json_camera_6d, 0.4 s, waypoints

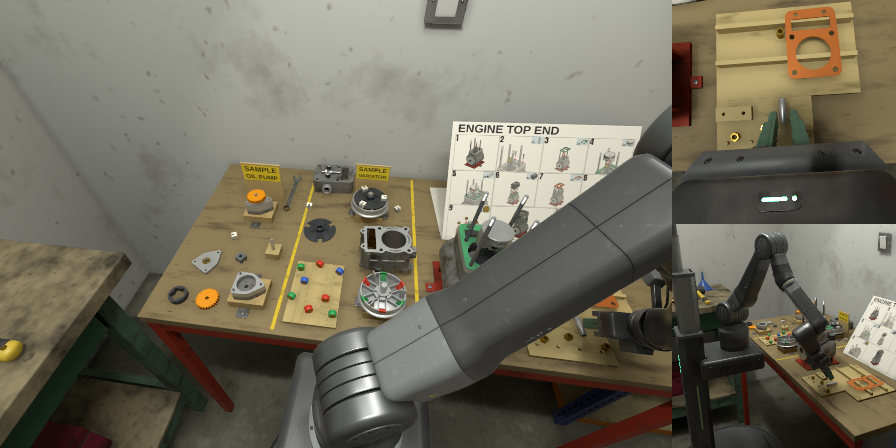R 550 212 683, 6 24 97, 99 8 -8, 18. Base. Head 9 46. Camera 1517, 0 -70 -72
{"arm": {"position": [0.550, 0.212, 0.683], "rotation": [0.096, -0.967, 0.237, 0.994, 0.079, -0.081], "gripper": 0.018}, "base": [0.000, 0.000, 0.000], "head": [0.151, 0.800]}

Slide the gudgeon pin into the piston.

{"arm": {"position": [0.550, 0.219, 0.690], "rotation": [0.062, -0.968, 0.243, 0.997, 0.051, -0.053], "gripper": 0.018}, "base": [0.000, 0.000, 0.000], "head": [0.148, 0.798]}
